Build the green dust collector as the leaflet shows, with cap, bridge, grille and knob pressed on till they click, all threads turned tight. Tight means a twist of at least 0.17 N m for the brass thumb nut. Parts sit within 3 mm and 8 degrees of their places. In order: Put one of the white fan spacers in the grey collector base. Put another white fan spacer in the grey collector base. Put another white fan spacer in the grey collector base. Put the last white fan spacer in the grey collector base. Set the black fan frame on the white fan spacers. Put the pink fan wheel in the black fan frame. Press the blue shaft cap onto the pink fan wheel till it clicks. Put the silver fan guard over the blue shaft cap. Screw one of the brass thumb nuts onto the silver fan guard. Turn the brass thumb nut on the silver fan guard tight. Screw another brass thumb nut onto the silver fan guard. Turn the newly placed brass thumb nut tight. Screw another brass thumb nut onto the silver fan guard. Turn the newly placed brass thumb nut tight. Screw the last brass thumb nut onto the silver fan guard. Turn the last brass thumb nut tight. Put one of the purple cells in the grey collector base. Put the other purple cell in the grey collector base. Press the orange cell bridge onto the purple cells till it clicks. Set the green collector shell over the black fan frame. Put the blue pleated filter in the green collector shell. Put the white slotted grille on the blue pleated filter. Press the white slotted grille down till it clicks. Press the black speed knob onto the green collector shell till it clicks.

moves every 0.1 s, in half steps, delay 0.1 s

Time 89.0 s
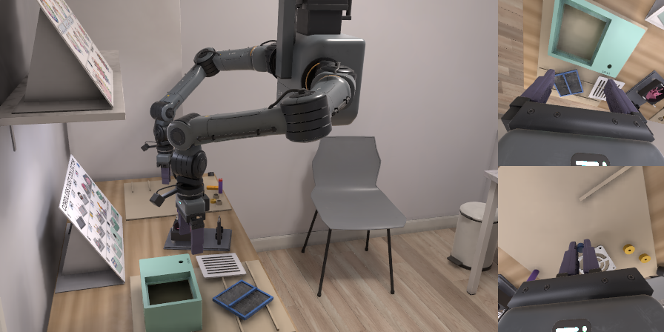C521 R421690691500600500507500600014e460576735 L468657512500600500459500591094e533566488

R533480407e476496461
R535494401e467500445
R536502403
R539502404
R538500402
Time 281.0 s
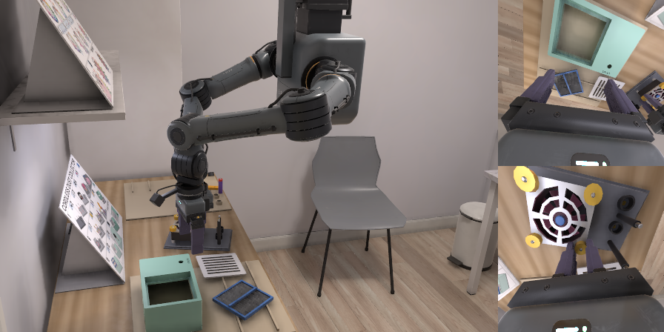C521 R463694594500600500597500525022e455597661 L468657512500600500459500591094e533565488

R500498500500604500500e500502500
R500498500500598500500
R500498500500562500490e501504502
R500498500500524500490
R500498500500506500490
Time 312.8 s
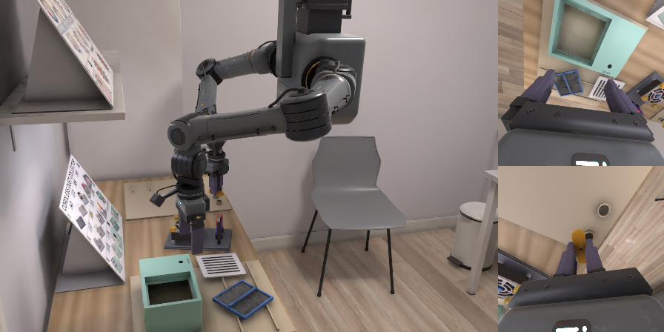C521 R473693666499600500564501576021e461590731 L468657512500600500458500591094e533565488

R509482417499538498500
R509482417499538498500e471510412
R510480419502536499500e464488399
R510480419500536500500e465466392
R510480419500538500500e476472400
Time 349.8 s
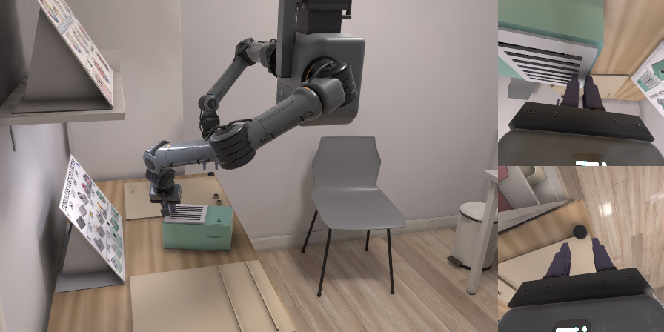C521 R461698740500600500600500510042e502572767 L438682608501582557400500503014e493597527

hold
hold
hold
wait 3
L506488499
L515478499
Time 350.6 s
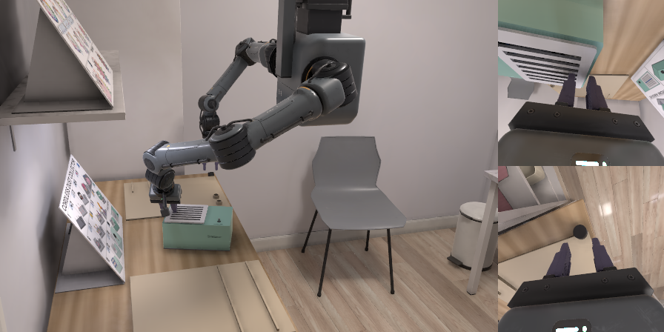C521 R461698740500600500600500510042e502572767 L438682608501582557400500503024e493597527

L538482499
L563494500
L563508500
L547514499
L522514500
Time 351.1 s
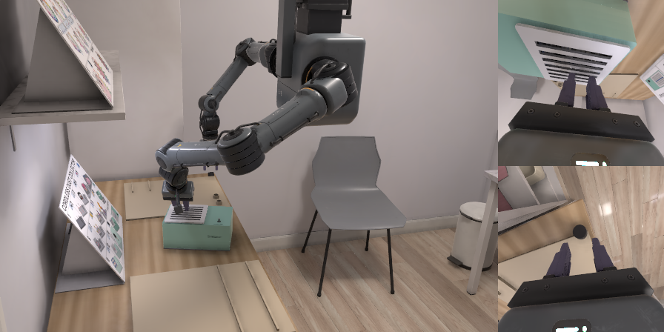C521 R461698740500600500600500510042e502572767 L450680607501582557400500502024e499597519

L507512501
L501512502
L500514500
L500516500
L502520499497500499500
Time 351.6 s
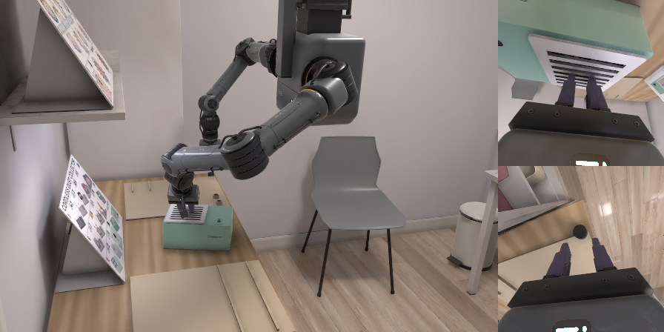C521 R461698740500600500600500510042e502571767 L453682607501582558400500503024e501599518

L502522499
hold
hold
R501498511489500497500
R498496519477500494500
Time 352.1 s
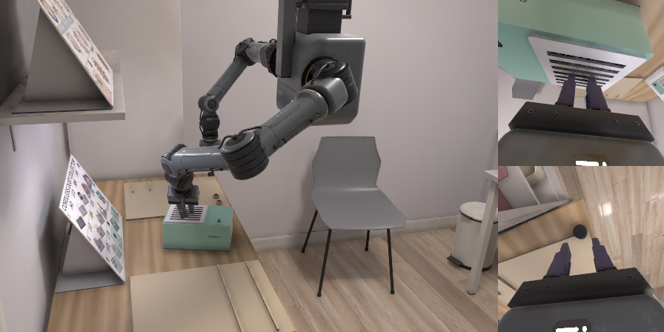C521 R461698740501600499600499510042e501572767 L453683607502581558400500503024e501599518

R499496525471500492500
R499496525471498492500
R498498523474498493500
R498504519477500494500
R500508509487500496500
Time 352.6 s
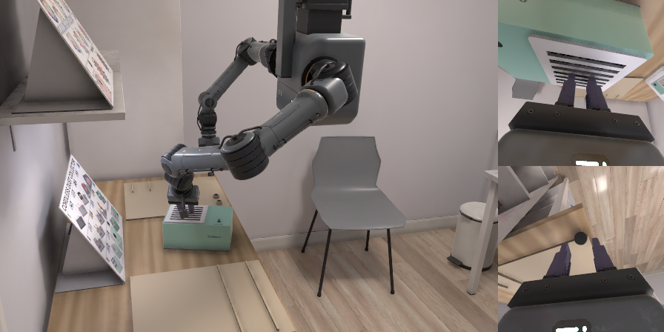C521 R460697746507596474599495511042e503571768 L453683607502581558400500503024e501599518

R502506504
R500504500
hold
R501502502
R501500502
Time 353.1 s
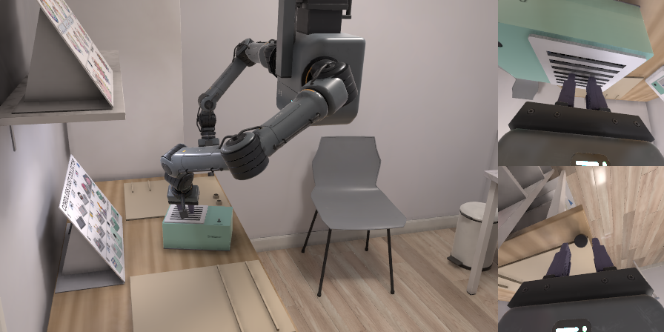C521 R461699746509595470599494511042e501572767 L453683607502581558400500503024e501599518

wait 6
R502500504
hold
hold
hold
R501512497492500497500 L502508499
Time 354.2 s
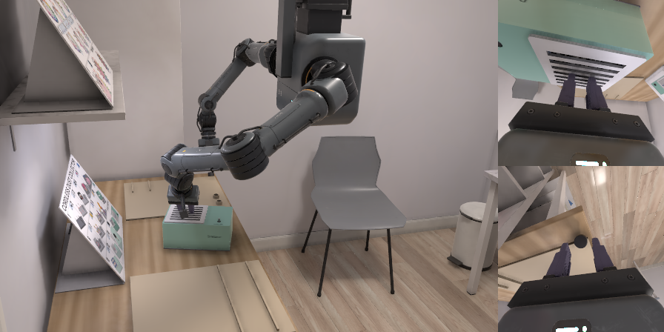C521 R461699747509595470599494511042e501572767 L453683607502581558400500503024e501599518

R502526495486502494500 L501494497497500499540
R503532489487502493500 L505480488496500500540
R504530487491500496500 L509468473494500501540e504470478
R503522489495500498500 L518476439488500499539
R502512495498500501460 L530486409484500499500
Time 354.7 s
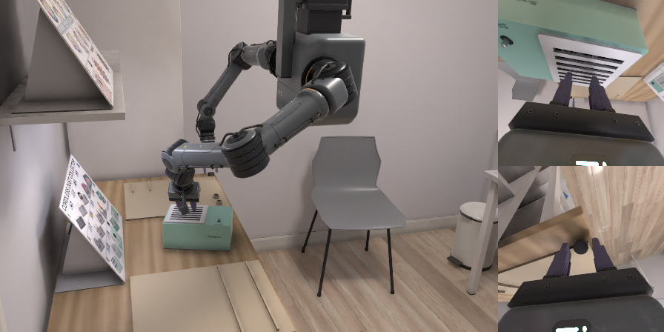C521 R461705745512591461599491511042e494576764 L454679604501583556400500503041e502596515

R501504497500500500460 L537490396480500501500
R502502499500500500460 L536490394480500501500
R498500501 L534490395479500499500
L534492395479500499500e542462459
R500500500500500500472 L536492394479502499500
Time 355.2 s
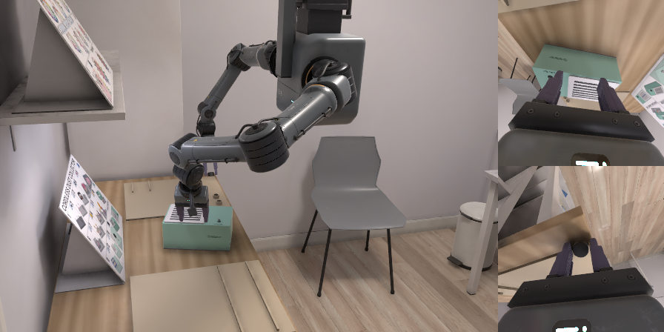C521 R461706744512591461599492511027e494577764 L464675574501592538400500503066e515585499

L536490394479502499500
L536490394479500499500
L536490394479500499500
L536490394480500501500
L534490395480500501500
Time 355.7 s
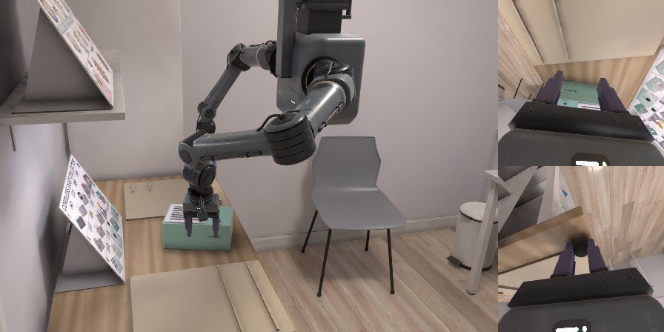C521 R461706744512591461599492511027e494577764 L473672547501598522400500503066e527579491

L534490395479500499500e548472480
L533490398479500499500
L529492416484500499500
L523494439488500499500
L512496462491500500500
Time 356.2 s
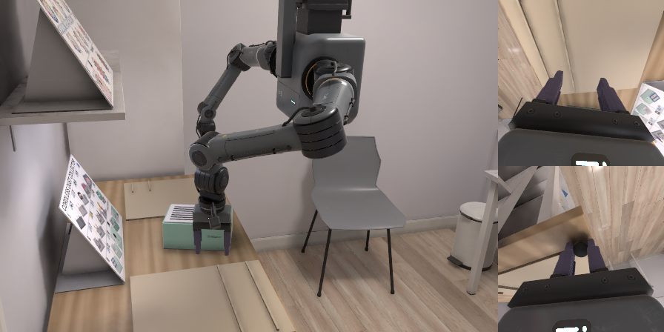C521 R461707744512591461599492511027e494577764 L482670520500600504400500503066e541573486

L505498479
L502500490
hold
L502500499498500501500
L500500500
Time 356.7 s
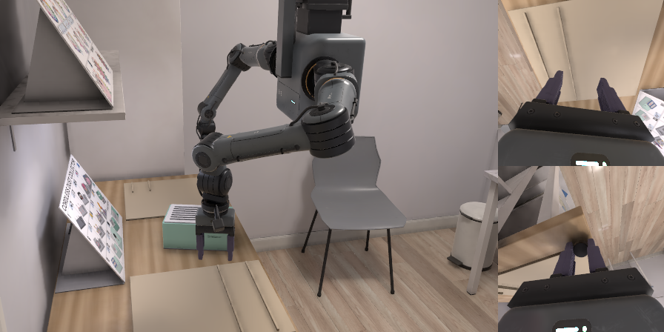C521 R461707744512591461599492511027e494577764 L484669514500600501400500503066e544572485

hold
hold
hold
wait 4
R500480496
R502460486502500499500
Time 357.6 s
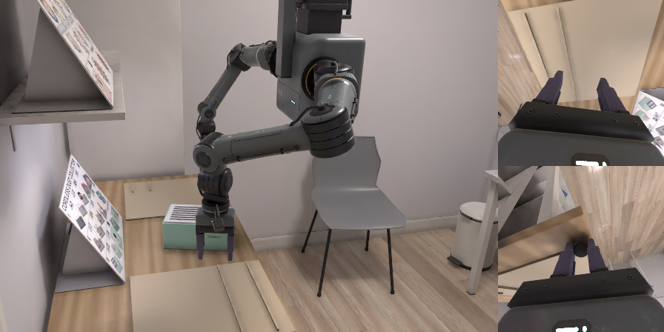C521 R461705743512591461599492511027e495576764 L484669514500600500400500503066e544572485

R505456457504500500500
R509464421505500502500
R513474402508500503500
R513480397508500503500
R513482397505500502500
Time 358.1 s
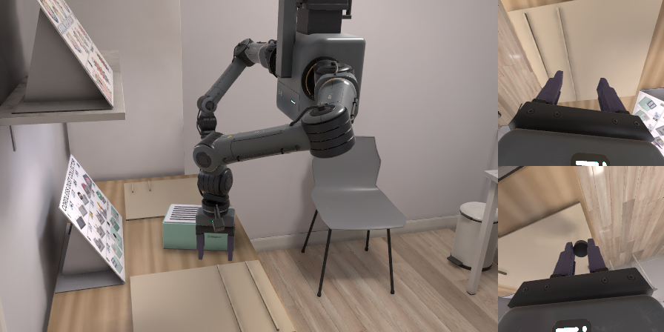C521 R464696726511593466599492511027e500572767 L484669514500600500400500503066e544572485

R514484394505500502500
R514484396508500503500
R514484396508498503500
R514484396507498501500
R512484395505500502500e435518461
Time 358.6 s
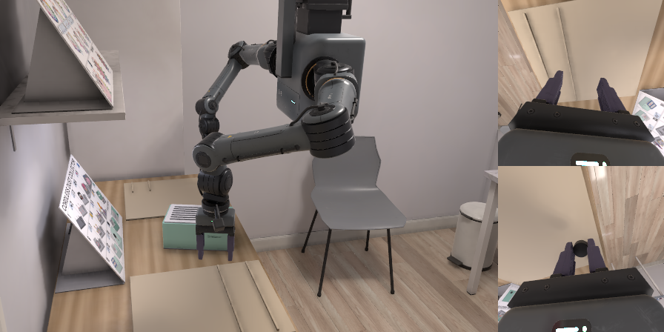C521 R467692697509596473599494511027e493575764 L484669514500600500400500503066e544572485

R514484396508500503500
R513482397508500503500
R514482396508500503500
R513484397508500503500
R512484395507498501500e416520401
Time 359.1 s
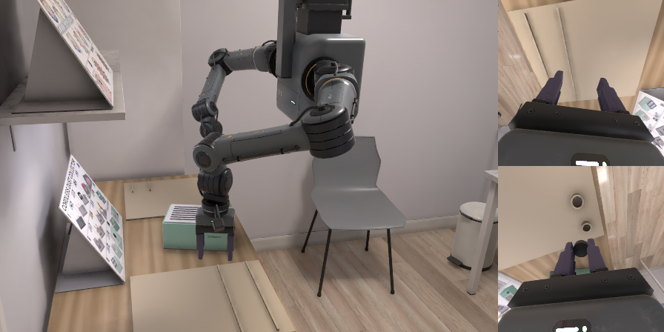C521 R471687668506598480599496510027e473581749 L484669514500600500400500503066e544573485

R512482395507500501500e420514386
R513482397508500503500e428514377
R514484396508500503500e441516371
R514484396508500503500e452510365
R513482397508500503500e464504363
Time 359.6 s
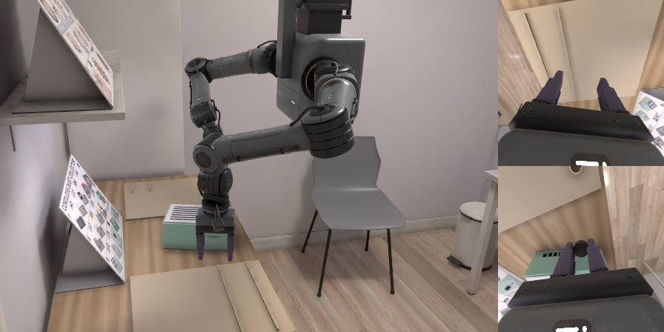C521 R475682637504599488599497510027e450586710 L484669514500600500400500503066e544572485

R514482396508500503500e477502366
R514482396508500503500e488498367
R514484394506500504500e496482365
R514484396506498504500e505464365
R513482397508498503500e515448367
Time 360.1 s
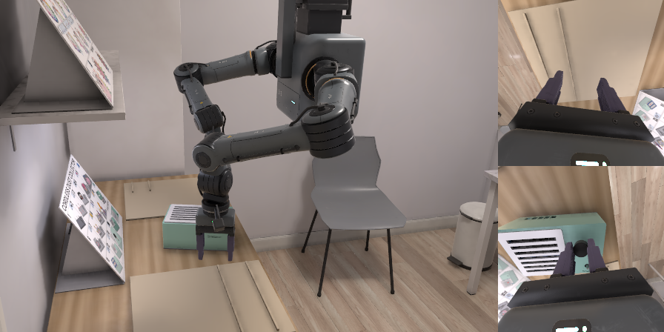C521 R478678610502600494599499510027e447585680 L484669514500600500400500503066e544573485

R512484400508500503500e528462378
R511498420505500502500e531490410
R510512445503500501500
R504518473 L501502502
R500516491
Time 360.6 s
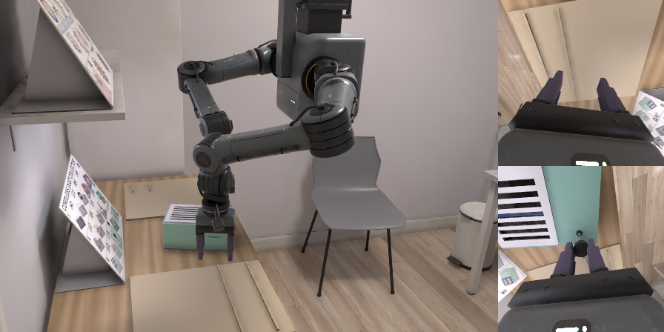C521 R481677589500600500599500511027e454579651 L484669514500600500400500503066e544572485

R497510499
R498506501500500500500
hold
hold
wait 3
R500500509504500500500
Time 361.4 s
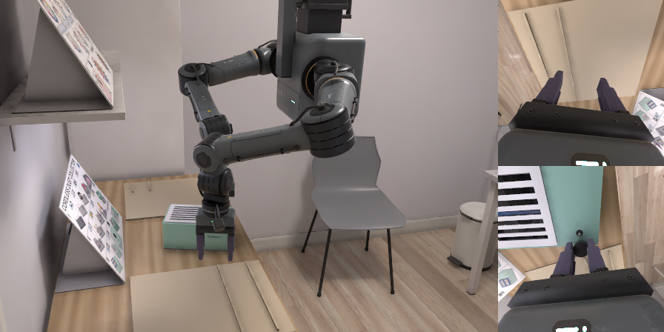C521 R481679589500600500599500511027e455580650 L484669514500600500400500503066e544572485

R499500521507500501500
R498500523508500503500
R498500523508500503500
R500502513
R498504505
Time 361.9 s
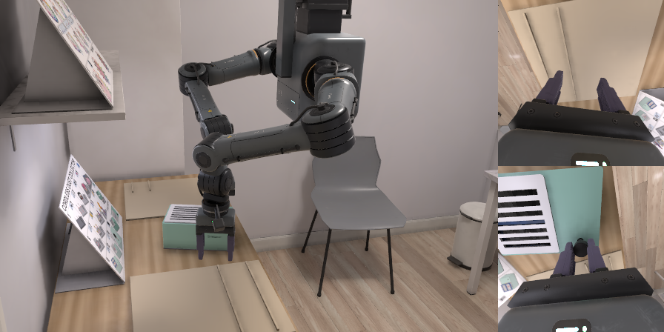C521 R481679594499600506599500511027e455580650 L484669514500600500400500503066e544572485

R498506501
R500508500
R500508500
R500508500
hold
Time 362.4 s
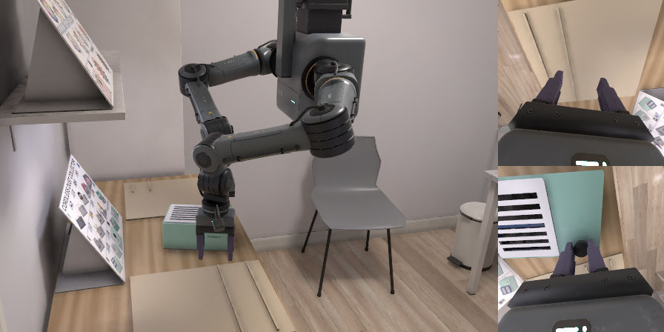C521 R480681594499600506599501511027e455581650 L484669514500600500400500503066e544572485

R502502499
hold
hold
R500504500
R500510500
R500512500
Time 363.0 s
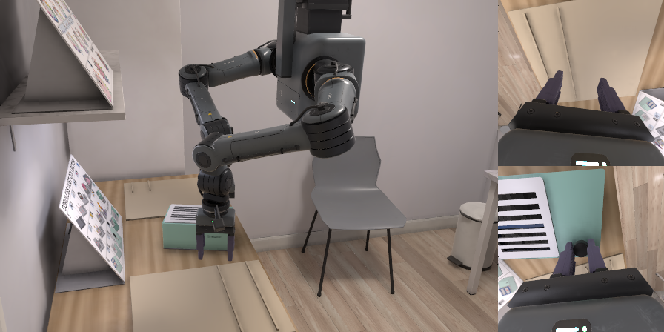C521 R480682594499600506599501511027e455581650 L484669514500600500400500503066e544572485

R500510500
R500510500
R500514500
hold
hold
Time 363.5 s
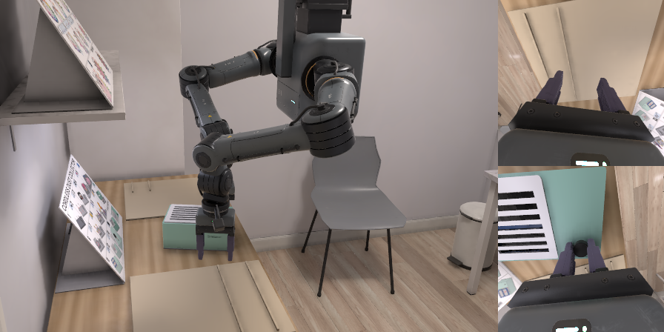C521 R480684594499600506599500511027e455582650 L484669514500600500400500503066e544572485

hold
R501504502
R501498502
R501496502
R500494500
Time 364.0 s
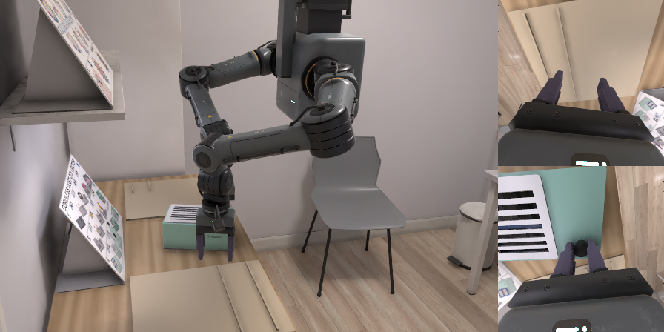C521 R480684594499600506599501511027e455583650 L484669514500600500400500503066e544572485

hold
hold
R500500500
hold
hold
hold
R500500500500500500512
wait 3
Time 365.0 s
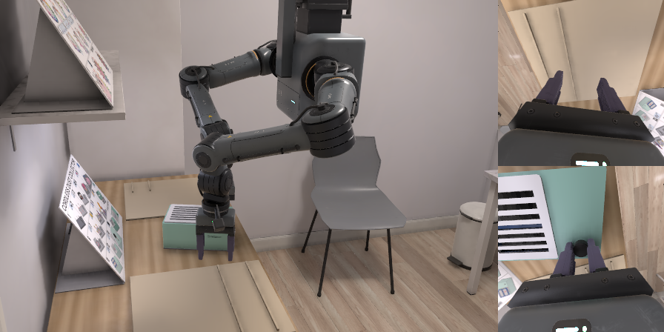C521 R480684594498600506599501511027e455583650 L484669514500600500400500503066e544572485

hold
hold
R500500500
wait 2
R499480503
R497458508499500498527e488462508
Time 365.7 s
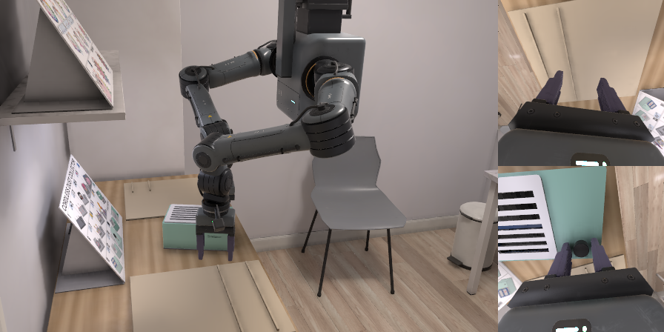C521 R480684594499600506599501511039e455583650 L484669514500600500400500503066e544572485

R486446530e478428523
R474448554497500499500e470430547
R467454571
R462462580497500499500
R460466581497500499500
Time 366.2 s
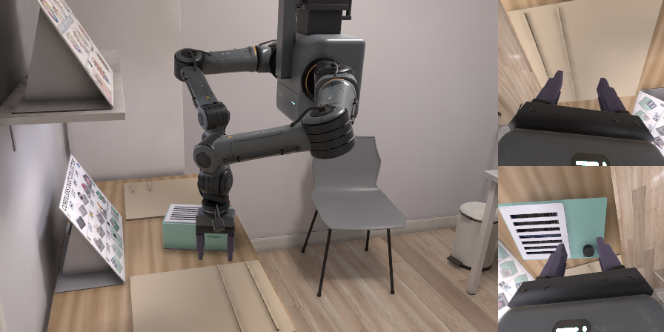C521 R476671604499600504599500511064e449568661 L484669514500600500400500503066e545573485

R460466581497500499500
R463466577497500499500e489466598
R465470572497500499500e496466589
R472478555
R482486536
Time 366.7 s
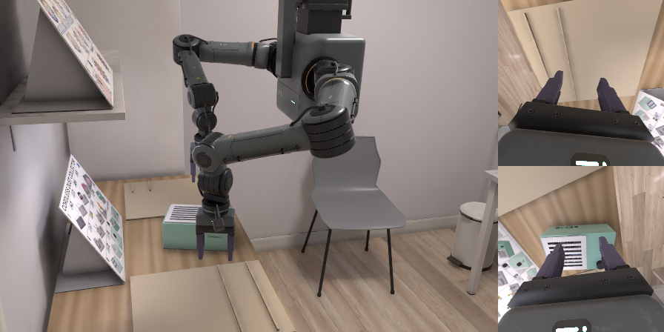C521 R465661626500600501599500511066e445560688 L484669514500600500400500503066e545572485

R492492520500500500500
R495496512
R496498506
hold
hold
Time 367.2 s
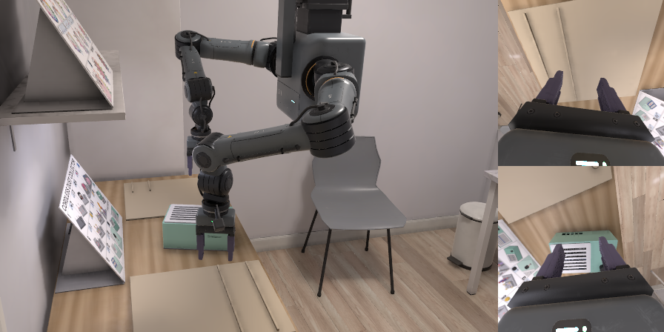C521 R462659632500600501599500511066e445558695 L484669514500600500400500503066e544572485

R500500500
hold
hold
hold
hold
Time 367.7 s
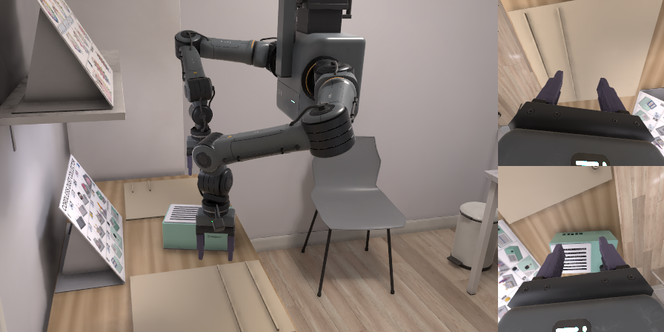C521 R462659632500600501599500511066e445558695 L484669514500600500400500503066e544572485

hold
hold
hold
hold
hold
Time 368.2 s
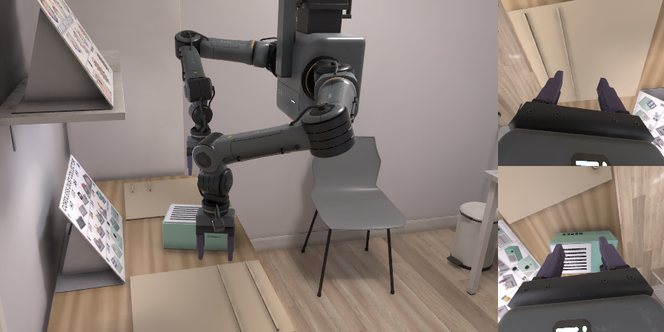C521 R462659632500600501599500511066e445558695 L484669514500600500400500503066e544572485

done
